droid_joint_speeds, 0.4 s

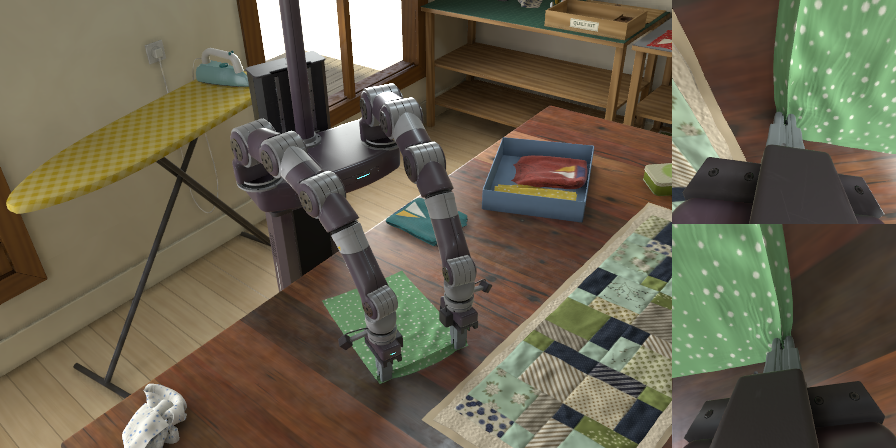R joints -8 80 12 49 0 38 -80, 570 -120 14, 1 0 -100, 100 -4 1, 3. L joints -11 80 15 43 0 41 -82, 574 89 14, 2 0 -100, -100 5 -2, 3. Torso joints 815. Base. Camera 1559 -634 1214, -76 33 -56, 45 89 -9

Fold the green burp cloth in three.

[0.00, -0.04, 0.03, 0.05, 0.00, -0.04, 0.00, 0.94, 0.00, -0.01, 0.01, 0.02, 0.00, 0.01, 0.00, 0.94, 0.000, 0.000, 0.000, 0.000]
